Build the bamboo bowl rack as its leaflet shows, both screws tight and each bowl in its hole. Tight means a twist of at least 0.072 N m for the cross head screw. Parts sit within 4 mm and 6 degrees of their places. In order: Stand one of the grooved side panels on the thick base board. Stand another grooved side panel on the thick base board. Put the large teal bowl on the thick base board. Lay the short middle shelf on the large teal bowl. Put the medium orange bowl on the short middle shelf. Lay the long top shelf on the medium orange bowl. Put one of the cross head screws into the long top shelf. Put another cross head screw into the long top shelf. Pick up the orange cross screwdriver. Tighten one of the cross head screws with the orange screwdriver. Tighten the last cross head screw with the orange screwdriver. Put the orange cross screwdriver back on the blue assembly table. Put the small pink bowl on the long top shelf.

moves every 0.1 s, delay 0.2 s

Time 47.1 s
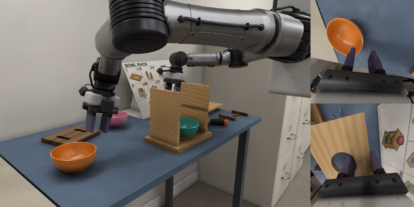C515 R518565552483597481427501568041e605520580 L455567432481597485577524559036e491491368

R454501461500498500500
R457500459500498500500
R464500457500498501500
R473500457500498501500
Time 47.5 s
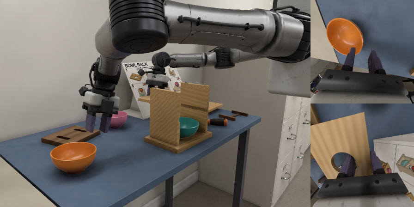C515 R500565540484597480424500565041e584519565 L455567432481597485577524559036e491491368

R486501461500498500500
R496502468
R503502480
R506502489
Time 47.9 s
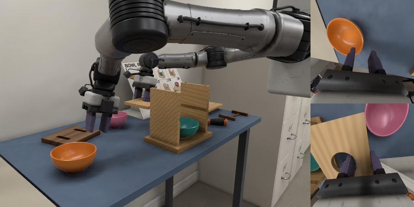C515 R485565519484597480422500563041e571518550 L454567432481597485577524559036e491491368

R505501496
hold
hold
hold
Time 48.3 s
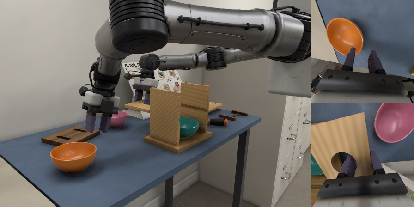C515 R487566513484597480422500562041e571519550 L455567432481597485577524559036e491491368

hold
R501500498
R503500497
R504499496
R505499496500500500500
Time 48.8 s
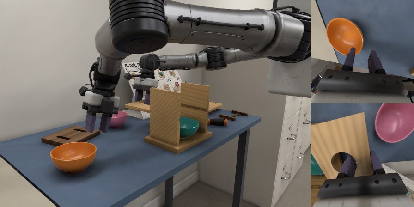C515 R487566513484597480422500563041e571519550 L455567432481597485577524559036e491491368

R505500496
R505500496
R504499496
R504499495
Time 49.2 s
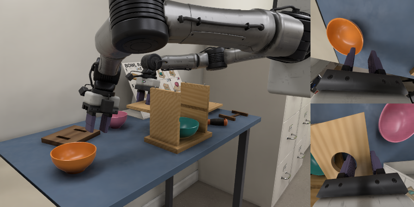C515 R489566511484597480422500563041e572520551 L454567432481597485577524559036e491491368

R503499494
R503499494
R504499495
R505499495
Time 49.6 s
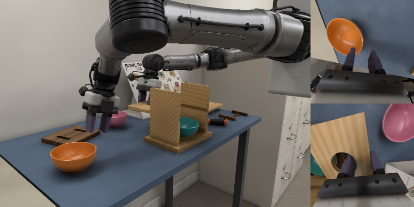C515 R491566509484597480422500563041e573520552 L455567432481597485577524559036e491491368

R506499497499501500500
R506499497499502500500
R506500498499503499500
R506499499500503499500
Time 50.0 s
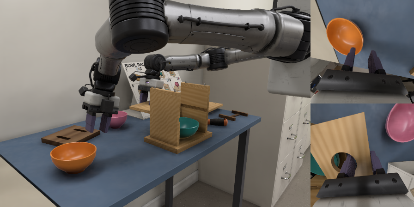C515 R493566507483597480422500563041e573520553 L454567432481597485577524559036e491491368

R506499499500503500500
R507499499499504500500
R506499499499503499500
R505499499499502499500
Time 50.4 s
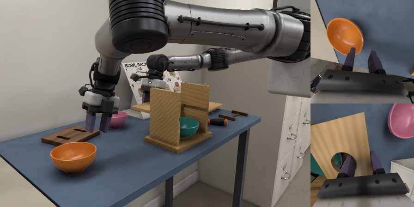C515 R495566506483597481425499566041e575521554 L454567432481597485577524559036e491491368

R502499499500501500500
hold
hold
hold
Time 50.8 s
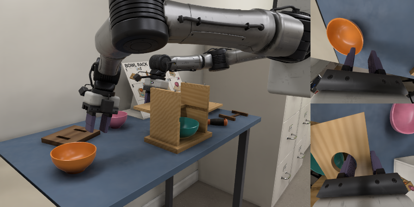C515 R497566506482597482428500569041e576521556 L454567432481597485577524559036e491491368

R503499498
R506500495
R510500491499500499500
R515500486
R519499482
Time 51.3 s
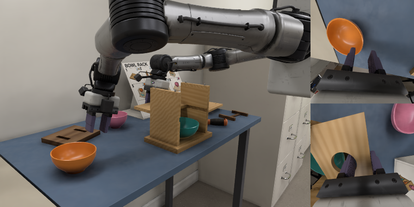C515 R498566505482597482428499569041e576521556 L454567432481597485577524559036e491491368

R521499480
R522499480
R522499480
R519499482
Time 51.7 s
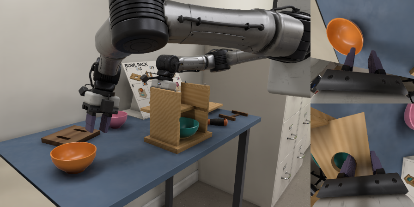C515 R506566498482597482428500569041e578522557 L455567432481597485577524559036e491491368

R515499485
R510499490
R506499494
hold
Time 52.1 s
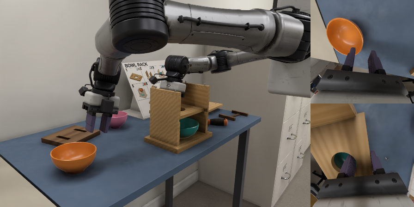C515 R514567490482597481428500569041e579524558 L455567432481597485577524559036e491491368

R501499499
hold
hold
R500500500500500500514
R500500500500500500506
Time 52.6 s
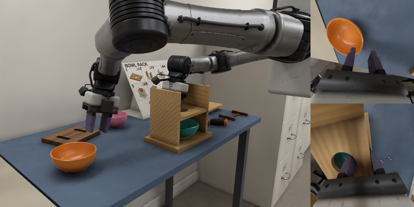C515 R515567489483597481428500569041e579524558 L455567432481597485577524559036e491491368

hold
hold
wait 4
R501494501 L499504499
R502487503 L498509498
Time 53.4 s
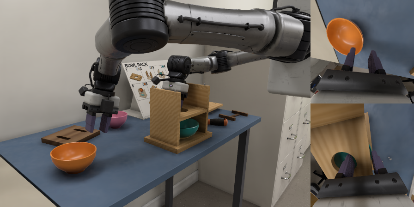C515 R515567489483597481428500569047e579524558 L454567432481597485577524559036e491491368

R502479506 L498515497
R500474509 L497520496
R492476514 L496524495
R484483520 L495524496
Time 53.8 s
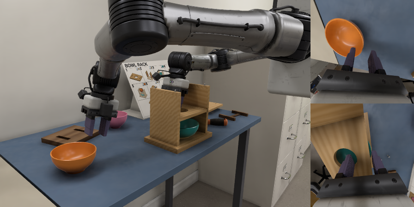C515 R516563490483597481428500569047e579521559 L454570431481597485577524559036e490493369

R478489524 L496520497
R476492527501500501524 L497516498
R480496534504500502500 L498510498
R487500542506501504500 L499505499500500500464
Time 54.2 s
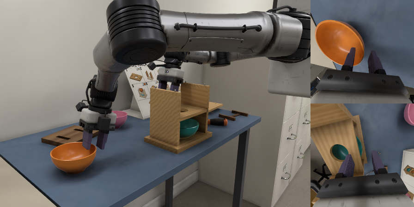C515 R510554498483597481428500569047e579516561 L452580429481597485577524559036e489496370

R497504551509501505500 L500502500
R507507557511500506500
R516509558512500506500
R522510556512500506500
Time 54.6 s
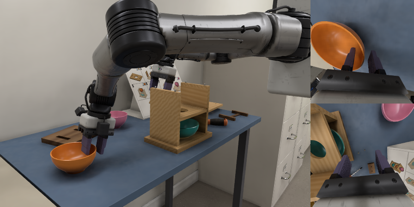C515 R505553515478597490429491569069e583513566 L451583429481597485577524559036e489498371

R526510553510500504500
R530510552509500502500
R534510549507500500500
R538510546505499499500
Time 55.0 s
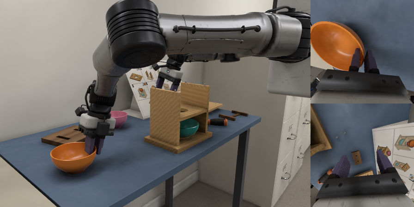C515 R513557539470595506430474566071e598512578 L451583429481597485577524559011e489498371

R541510544504499497500
R543510542502499496500
R544510538500499494500
R548511535498499491500 L500499500500500501500
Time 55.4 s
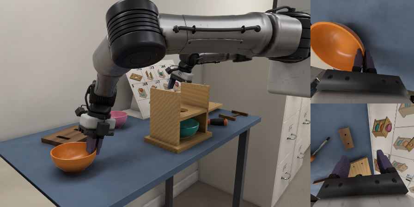C515 R529561560471595514429469563071e617512587 L451583429481597485577524559007e489498371

R551511530496499490500e543493508
R553510527495499489500
R554509521494499489500
R553509513493499489500 L499500500
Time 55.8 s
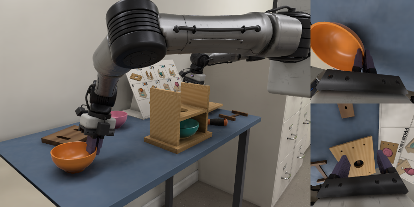C515 R550566575482598511425479562071e637511591 L452583429480597486577524559007e489498371

R543507507494499490500
R529504504496499493500
R514501502
hold
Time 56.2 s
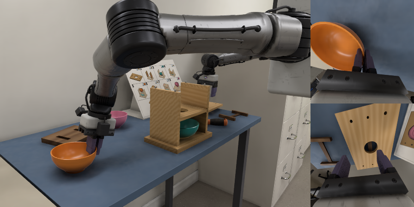C515 R572570581497600502422496562071e653509592 L452584429481597486577524559007e489498371

hold
hold
hold
L500494500
L500487500500499500500
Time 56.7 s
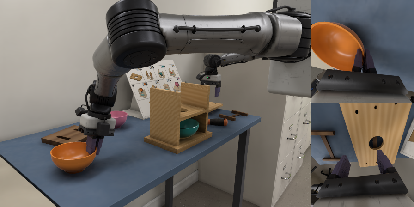C515 R575570582500600500421500562071e655509592 L451583429480597486577524559007e489498371

L501475501500497500500
L503464503500495500500e503485494
L506453506500490500500e503479495
L508445508499486500500
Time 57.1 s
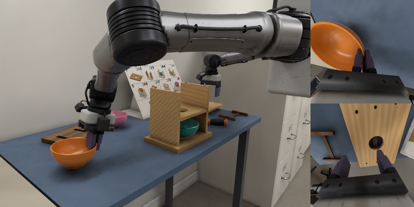C515 R575570582500600500421500562071e655509592 L452578429481597486576524560007e490496369

L511441510499483500500
L512439512500482500500
L514440514500481500500
L517441516499481500500e499477511
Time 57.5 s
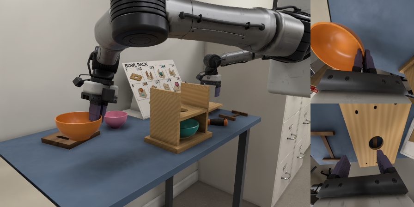C515 R575570582500600500421500562071e655509592 L455556432484597482563524573007e491488367

R500500500 L521445520499481500500e498474517
L525448525500481500500e498474520
L529452529500481500500e498474524
L532457532500481500500e498474529
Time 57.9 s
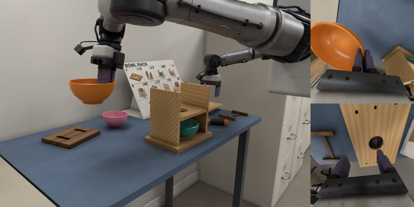C515 R575570582500600500421500562071e655509592 L461534438488597479544524587007e491478371

L535467536499481499500e497477533
L538477539499481499500e497479537
L541489543500481500500e498482540
L544500545500481500500e498487543
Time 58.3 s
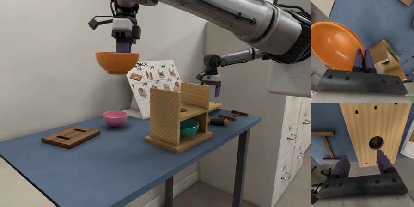C515 R575570582500600500421500562071e655509592 L474515450494597477518524595007e490468382

L545510545500481500500e499491545
L543517544500481499500e499495546
L541525542500481499500e500500546
L539530540500481499500e500506545
